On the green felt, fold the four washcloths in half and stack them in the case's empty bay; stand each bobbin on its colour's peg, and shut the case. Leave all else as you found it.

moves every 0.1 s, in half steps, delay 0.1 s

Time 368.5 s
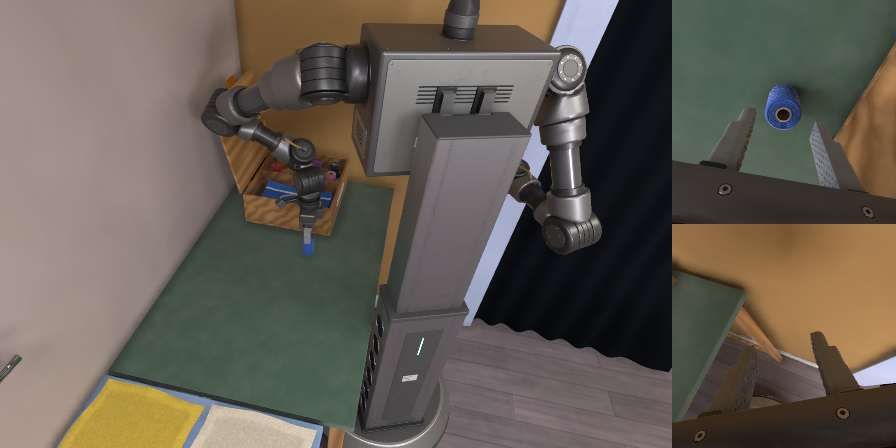C541 R609702551476572565593498536050e653667444 L487731495500600500504500600052e429635508

L500532500
L500526500
L502520500
L502516500
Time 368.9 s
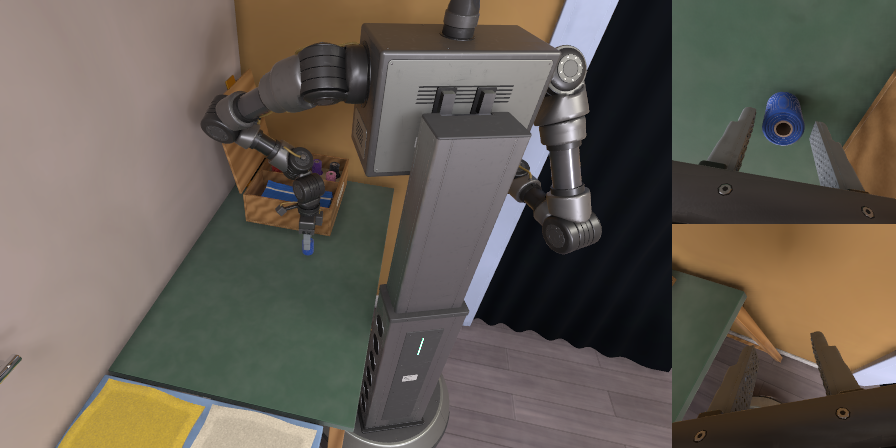C541 R609702551476572565593498536050e653667444 L487737495500600500504500600052e429637506

hold
hold
hold
L498500500500500500477
hold
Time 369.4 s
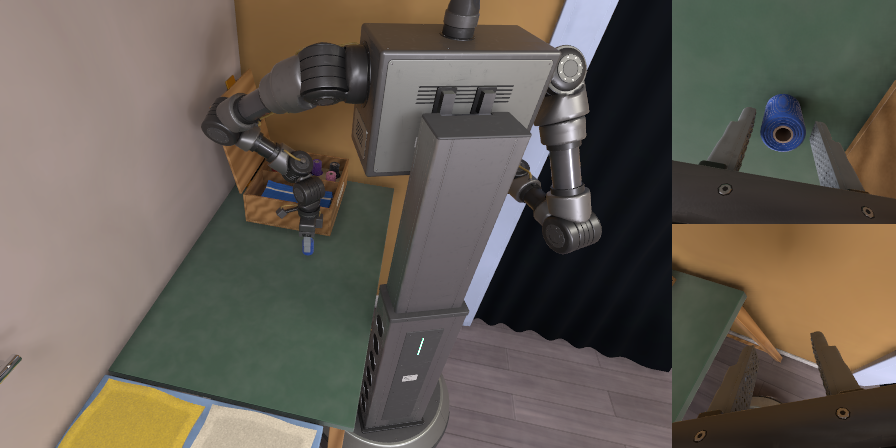C541 R609702551476572565593498536050e653667444 L487739495500600500504500600052e430638506

hold
hold
hold
hold
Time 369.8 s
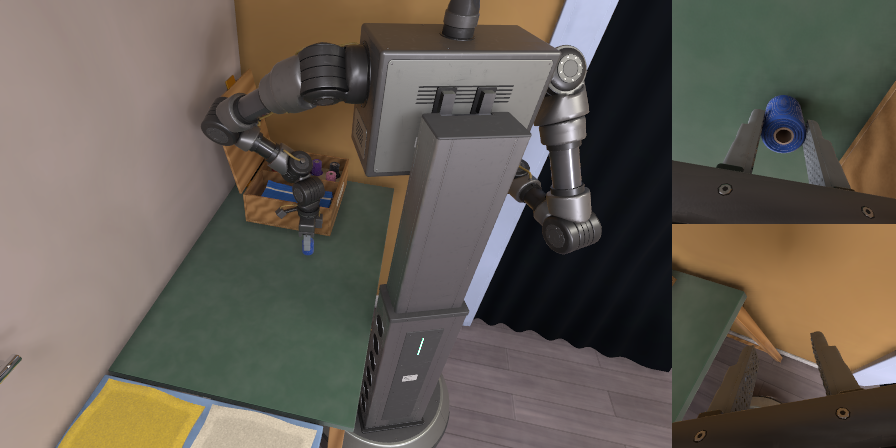C541 R609702551476572565593498536050e653667444 L487739495500600500504500600036e429638505

hold
L502500500500500500490
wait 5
L500484500
L500470502
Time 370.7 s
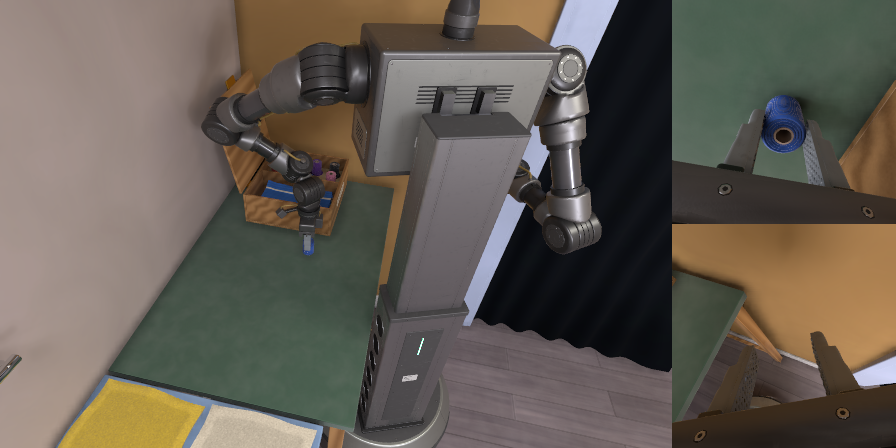C541 R609702551476572565593498536050e653667444 L487739495500600500504500600036e429638506

L497454503
L497448505
L499442506
L498440508
